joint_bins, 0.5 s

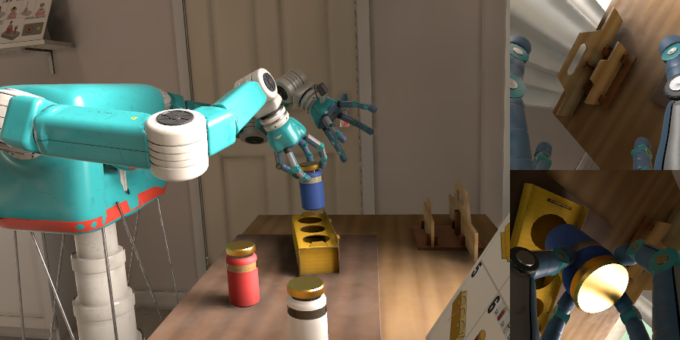R joints 80 23 -55 94 -122 83 -92, 520 44 185, 42 33 -85, 90 -20 38, 48, tips 0 -30 123, 30 0 122, 0 31 123, -31 0 123. L joints 63 45 -37 103 -134 70 -55, 623 151 245, 74 -33 -58, -41 -91 -1, 126, tips 0 72 123, 72 0 123, 0 -73 123, -68 0 126. Torso joints 367. Base. Camera 659 -994 364, -24 96 -16, 97 23 -7

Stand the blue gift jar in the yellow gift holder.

131 120 124 115 136 134 124 68 128 128 128 129 127 128 127 128 128 128 127 128 128 128 128 128 128 128 128 254 128 128 128 128 128 128 128 128 128 128 128 128 128 128 128 128
